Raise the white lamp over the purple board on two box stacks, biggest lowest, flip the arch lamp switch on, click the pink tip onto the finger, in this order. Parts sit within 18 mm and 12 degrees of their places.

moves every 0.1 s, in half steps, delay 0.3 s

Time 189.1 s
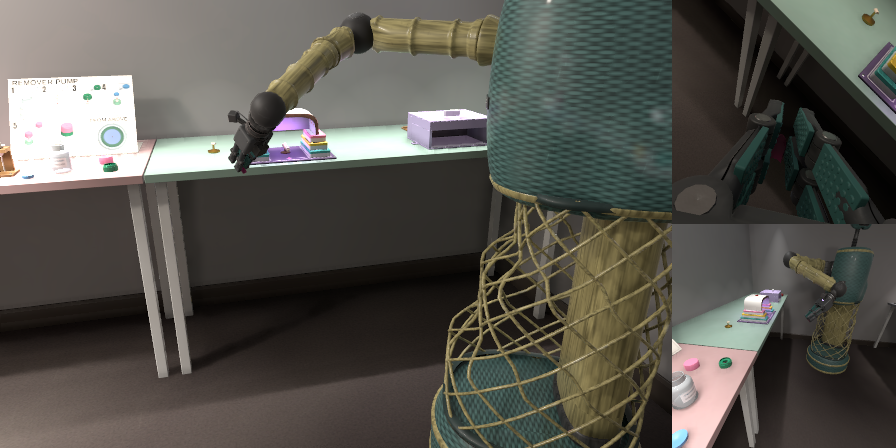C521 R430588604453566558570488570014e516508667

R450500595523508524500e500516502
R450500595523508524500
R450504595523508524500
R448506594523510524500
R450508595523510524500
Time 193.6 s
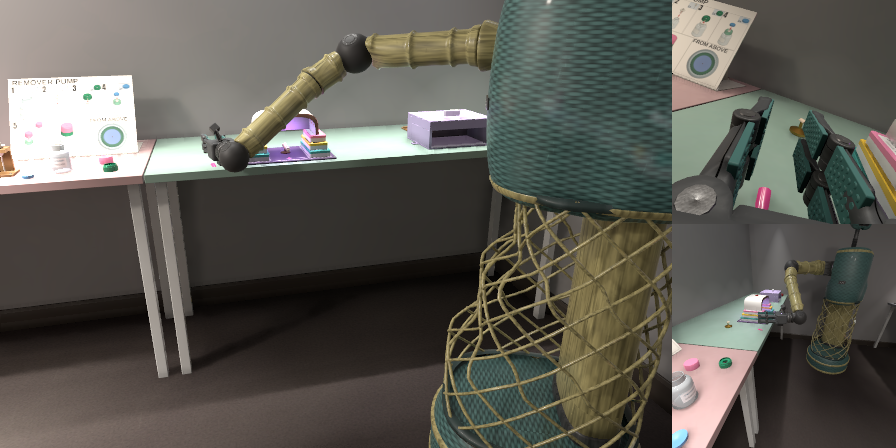C521 R396588666451499587587500549032e512523662

B548502539
B544501534
B536501527
R503496503 B524501520
R505494503
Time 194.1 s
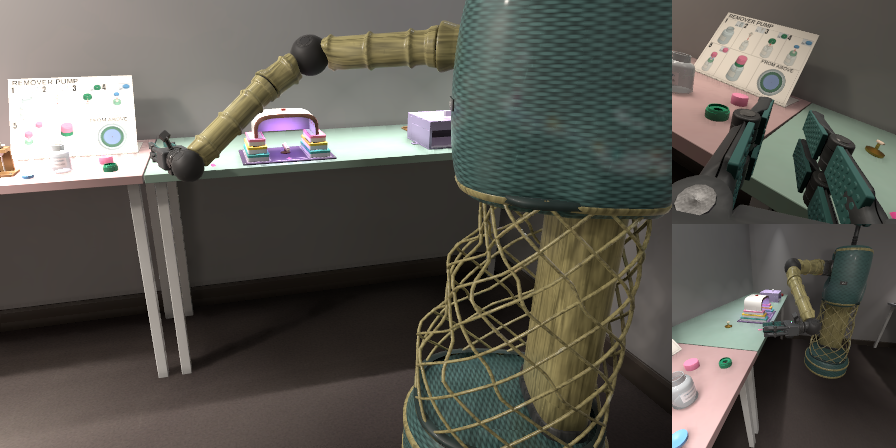C521 R360589636440500580580500560032e476523647

hold
hold
hold
hold
hold
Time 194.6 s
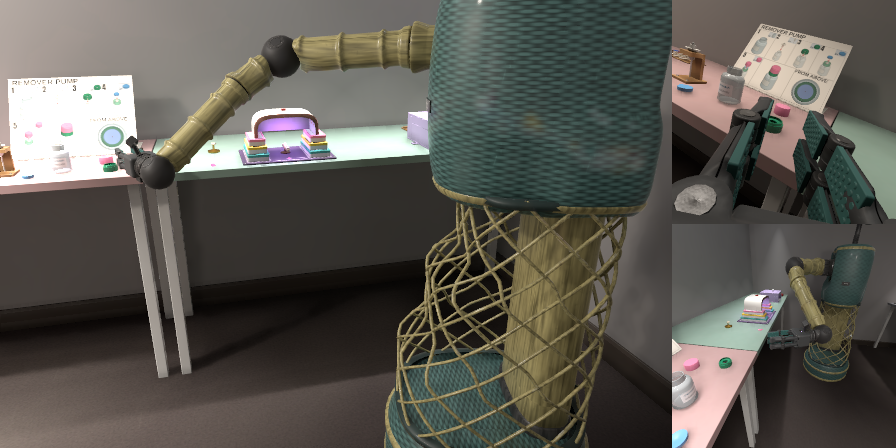C521 R345589623436500577577500564032e460523641

hold
hold
hold
hold
hold
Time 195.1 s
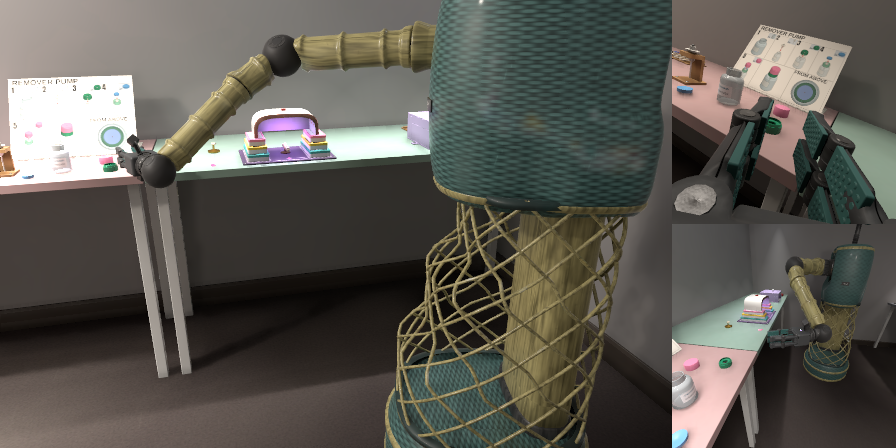C521 R345589623436500577577500564032e460522641

hold
R503500503496502501500
R508500508491506502500
R517500516485512503500
R522500520478518505500
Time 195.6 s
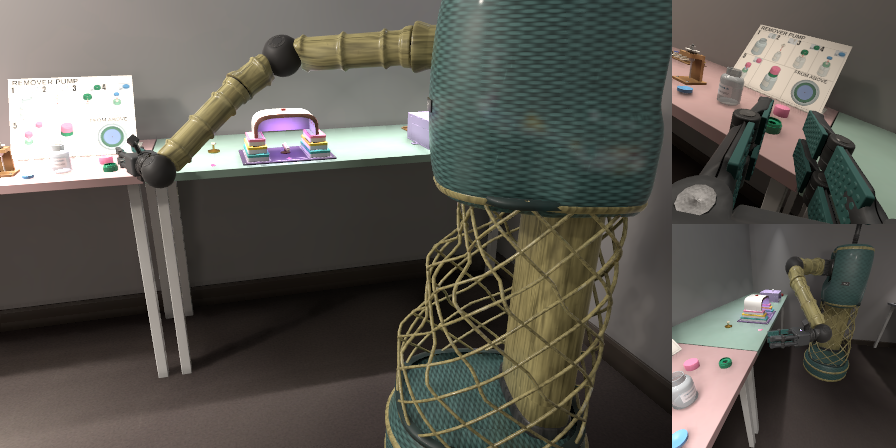C521 R345589623436500577577500564032e461522641

R527500525474522506500
R528500527472524505500
R528500527470524505500
R528502527470522505500
R528500527472522505500
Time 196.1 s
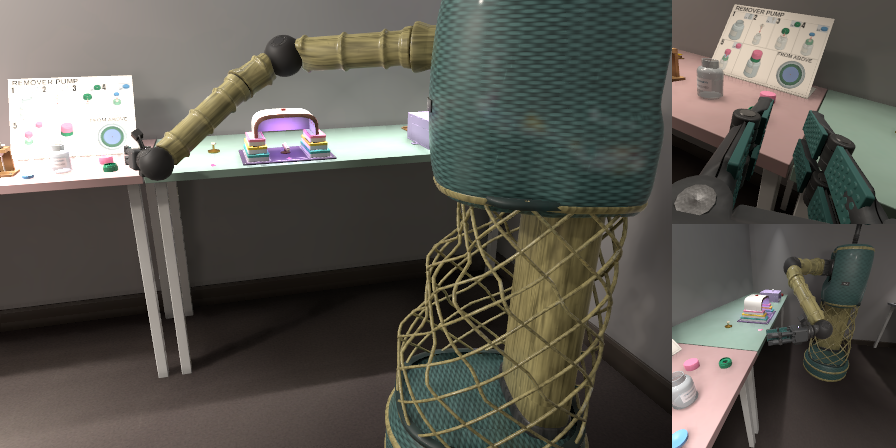C521 R350589628446511584584513553032e462523645

R528500527472524505505
R526502527472524505500
R526502527472524505500
R528500527472524505500e517510539
R529500526470522505500
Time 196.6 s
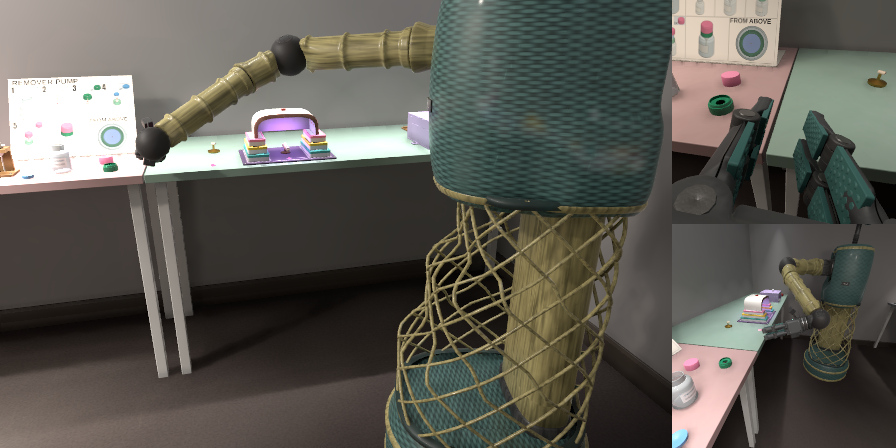C521 R358590635464533587592528527036e465523654

R529502526470522505500
R528502527472524505500
R529502526472524505500
R527500525472524505500
R528500527472522505500
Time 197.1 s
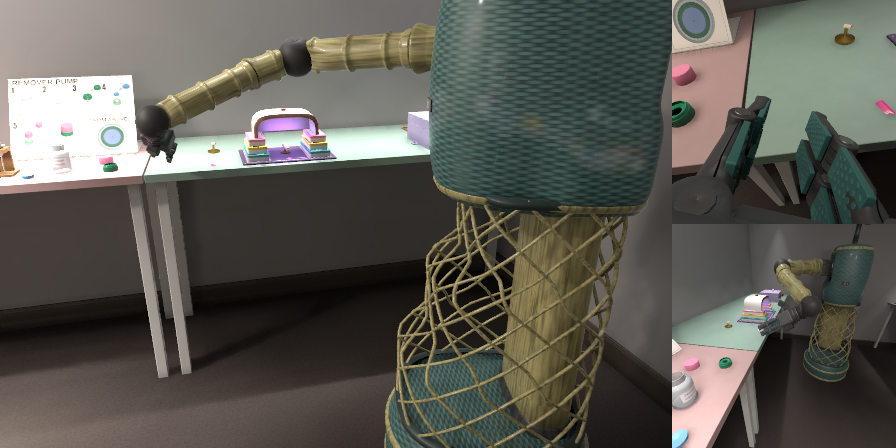C521 R365590643480556580593536497037e469525665

R529502526472522505500
R529502526470524505500
R527502525470524505505e530516544
R527500525472522505500
R527502523472522505500
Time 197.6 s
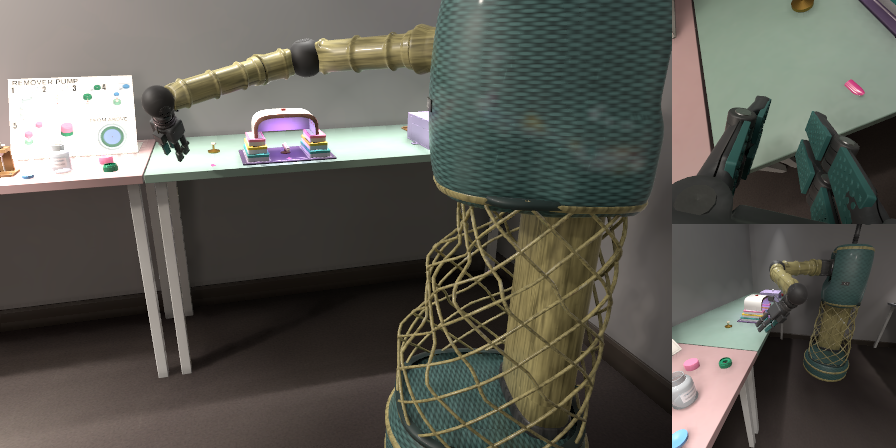C521 R373591650493575565587536467037e476526677

R527500523469524507500
R527500525470524505500
R529500526472524505500
R527502523472522505500
R527500523470522505500
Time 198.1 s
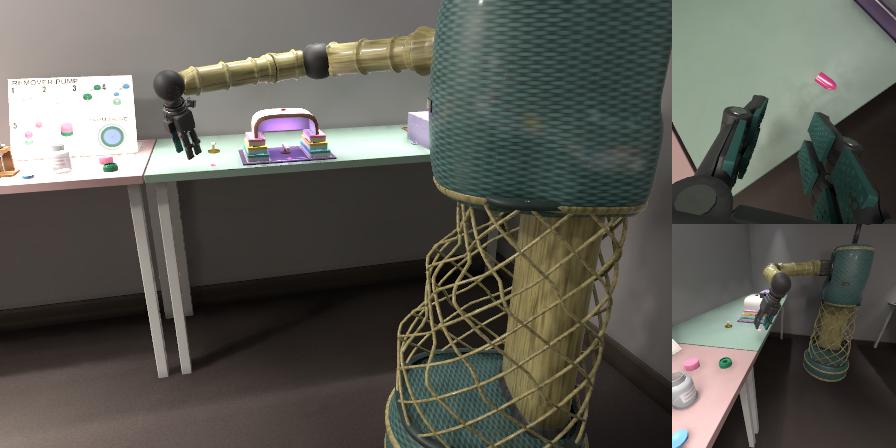C521 R381591657500591542575527440042e485530690

R527500525470522505500
R525500525472522505500e544518540
R524500520476520504500
R517500514483514504500
R510498509487508501500
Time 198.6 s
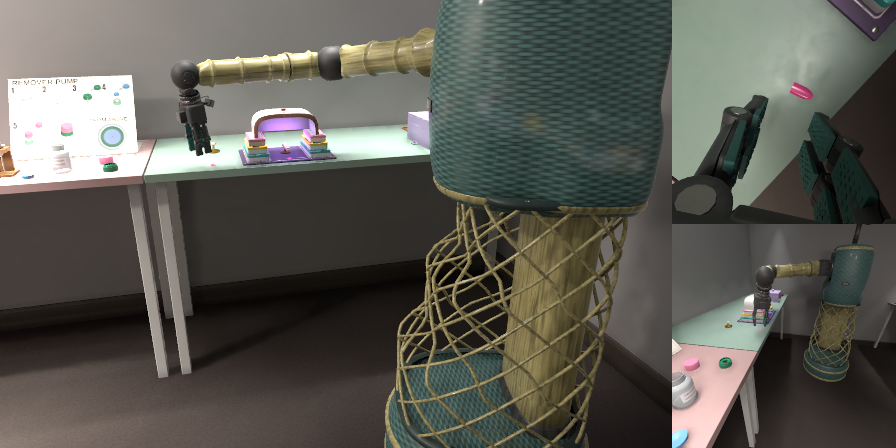C521 R388591664502599515559511420042e497532703

R506500501494504501500
hold
hold
hold
R500508498
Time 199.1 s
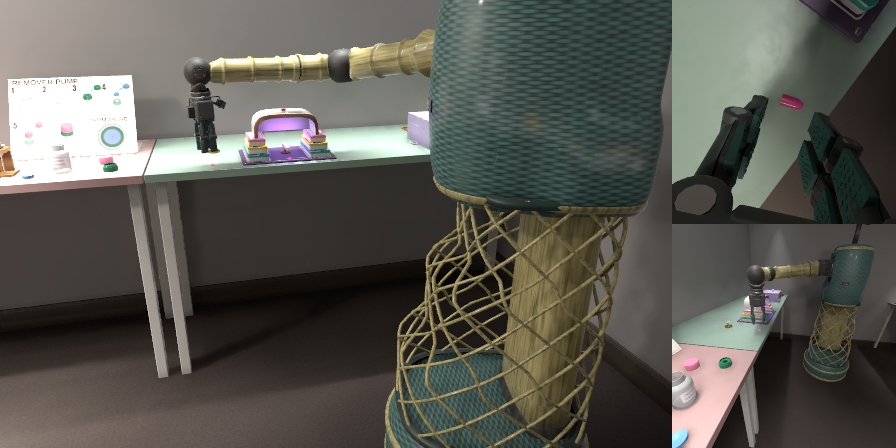C521 R392591668500600500549499413042e505535709

R503520497
R503538495
R504548493
R504544493
R503530497
R500518498
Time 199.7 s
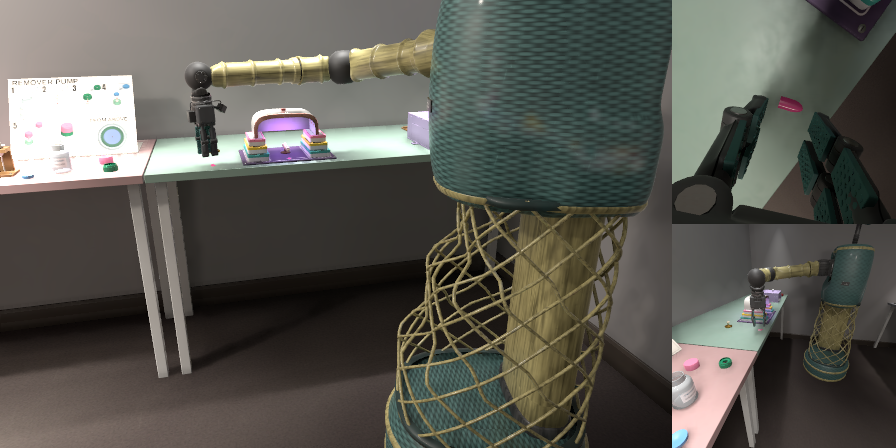C521 R392596667500600500548500413042e505536709

R500512498e500512498
hold
hold
hold
hold
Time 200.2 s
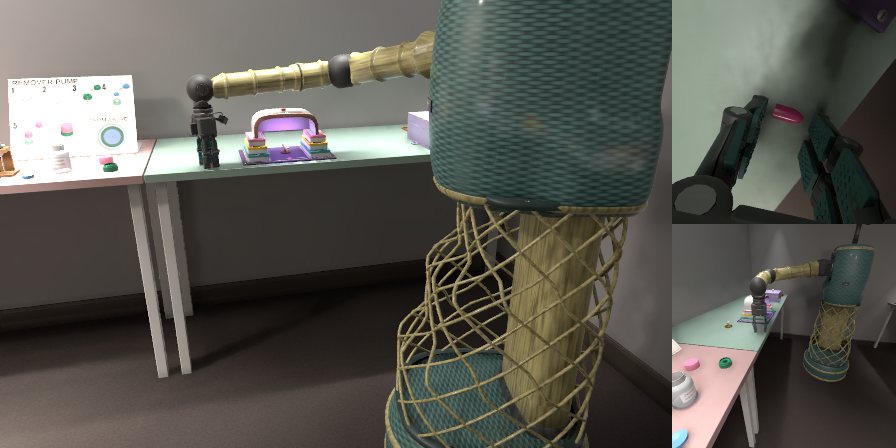C521 R393604666500600500548500413042e505540708

R500502498
hold
hold
R500502500500500500490
R500502500500500500490
R500502498502500500487
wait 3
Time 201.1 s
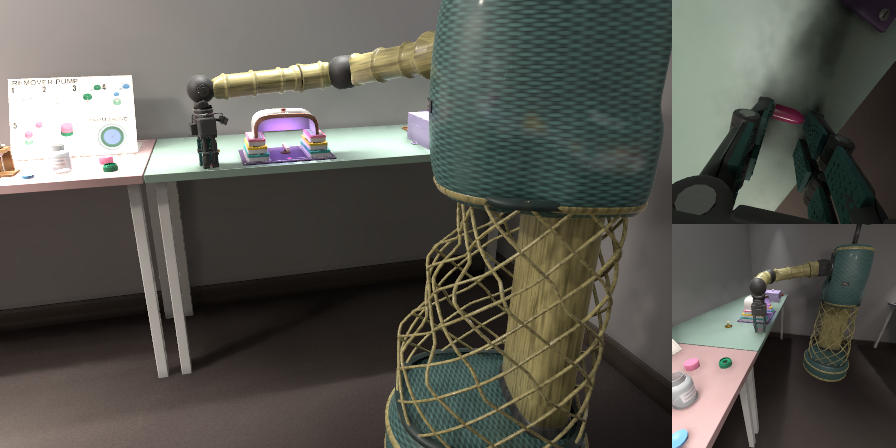C521 R393604666500600499548500413032e505540708

R500496498
R500482498
R500468500
R500462500
R500470498
hold
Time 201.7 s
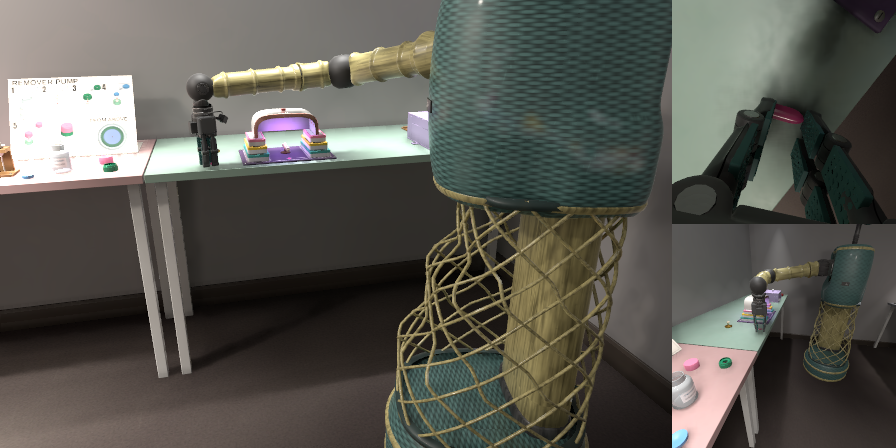C521 R392602666500600500548500413027e505539709

hold
hold
hold
R499496512500496500500
R494494532498490500500
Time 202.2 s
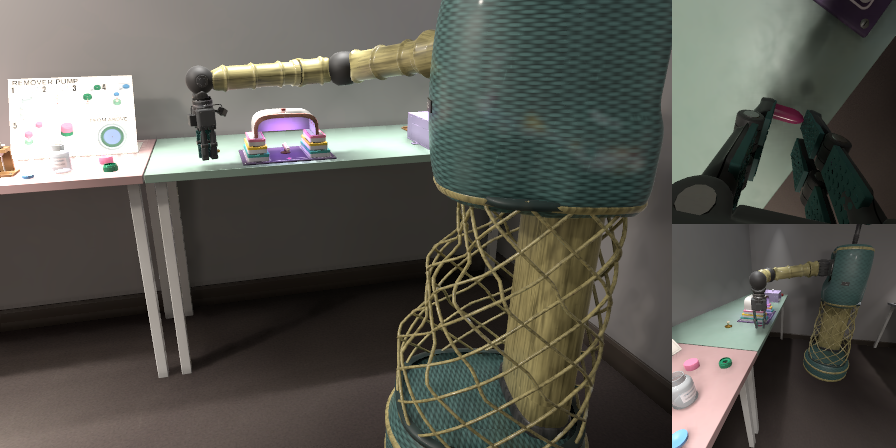C521 R393597666500600500548500413027e505537709

R490488559498480500500
R484486583500470498500e505496503
R482482599500466500500
R481482602500464500500
R480480606500464500500
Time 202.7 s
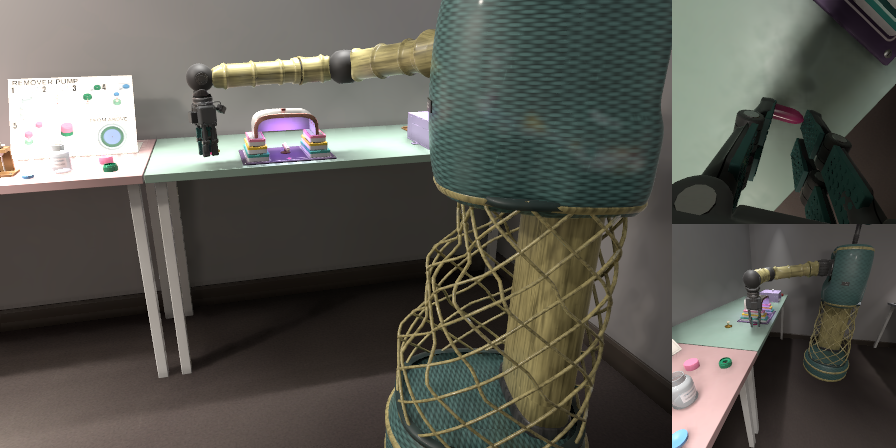C521 R391596676500600499558500419027e506536710

R479478602500464500500
R480482598500464500500e486492490
R483490586502468500500
R491508555502482500500
R495518521502494500500
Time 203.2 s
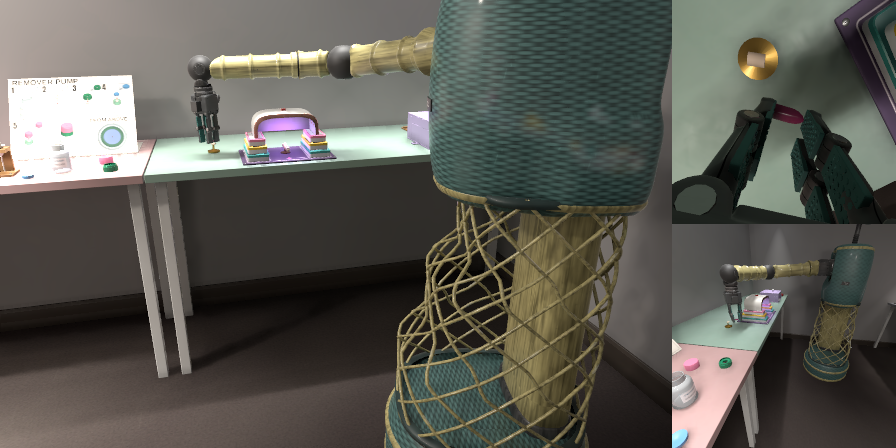C521 R385591705501600499582499443027e505532710

R499516504
hold
hold
hold
hold
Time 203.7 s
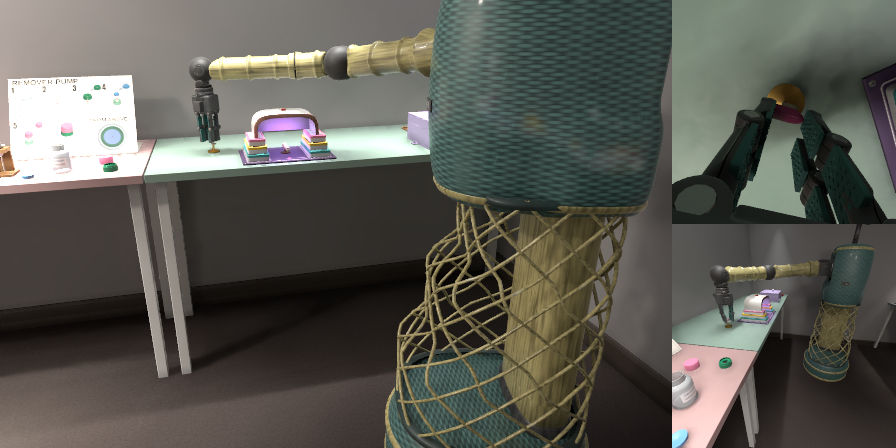C521 R383594715501600499588499453027e503532708

hold
R499498496
hold
R501498496
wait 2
R500504498
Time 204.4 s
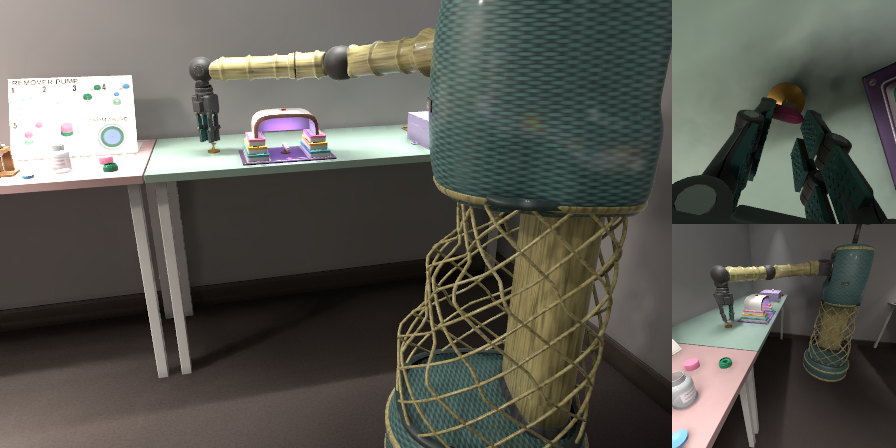C521 R383593715501600500588499453027e503532708

R502510500
R502510500500498502500
R502508500
hold
hold
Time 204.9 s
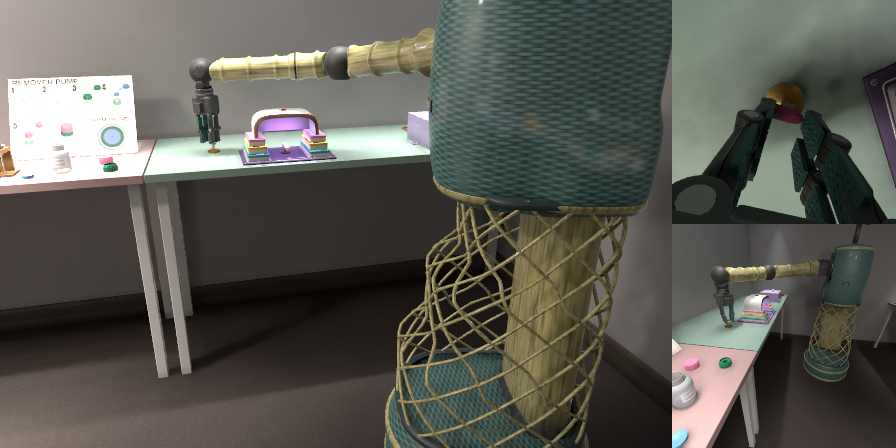C521 R383595715501600500588499453027e503533708

hold
R500498498
R500498498500500500504
hold
hold
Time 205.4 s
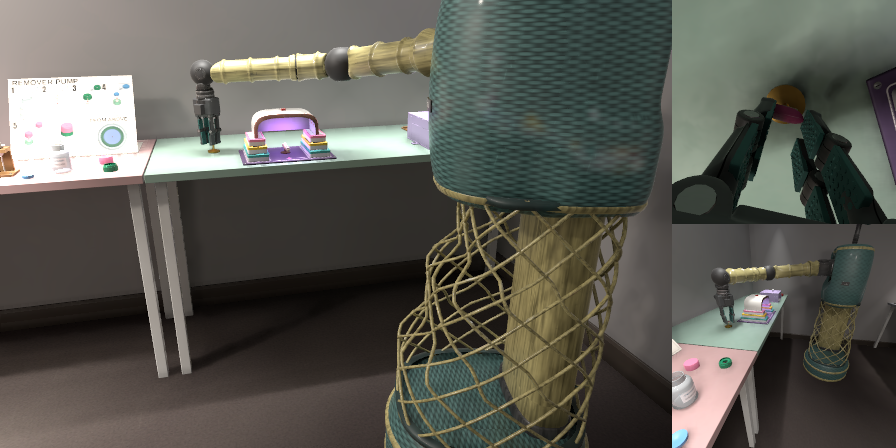C521 R383596715500600499589500454027e503533708

R500498498
hold
hold
R500498498504494501500
R502498499506486501500
R504498501506480501500
